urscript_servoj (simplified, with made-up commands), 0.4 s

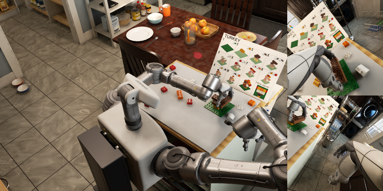R joints 104 87 -100 131 -113 59 -106, 503 -260 156, 0 0 -100, 100 0 0, 74, tips 11 6 134, 25 96 135, 7 96 135, -11 43 71. L joints 68 38 -68 108 39 -89 85, 685 62 79, 1 1 -100, -100 -9 -1, 90, tips 10 2 134, 26 -104 135, 7 -104 135, -11 -46 60. Torso joints 710. Base. Camera -313 -732 1291, 38 64 -67, 80 -59 -11
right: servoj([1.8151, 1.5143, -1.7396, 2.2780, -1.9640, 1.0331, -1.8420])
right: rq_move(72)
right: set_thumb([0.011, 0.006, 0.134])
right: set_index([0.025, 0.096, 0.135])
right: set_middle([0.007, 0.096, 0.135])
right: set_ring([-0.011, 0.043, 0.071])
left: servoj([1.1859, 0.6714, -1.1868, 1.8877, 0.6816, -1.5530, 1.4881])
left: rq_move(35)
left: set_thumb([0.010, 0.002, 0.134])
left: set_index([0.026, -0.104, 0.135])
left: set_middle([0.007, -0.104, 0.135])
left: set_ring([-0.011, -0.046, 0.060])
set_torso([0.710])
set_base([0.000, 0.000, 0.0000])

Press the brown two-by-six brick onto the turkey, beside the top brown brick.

right: servoj([1.8148, 1.5133, -1.7397, 2.2764, -1.9635, 1.0328, -1.8427])
right: rq_move(71)
right: set_thumb([0.012, 0.005, 0.134])
right: set_index([0.026, 0.096, 0.135])
right: set_ring([-0.011, 0.044, 0.071])
left: servoj([1.1811, 0.6723, -1.1891, 1.8869, 0.6774, -1.5487, 1.4877])
left: rq_move(71)
left: set_thumb([0.010, -0.032, 0.133])
left: set_index([0.025, -0.085, 0.136])
left: set_middle([0.006, -0.088, 0.134])
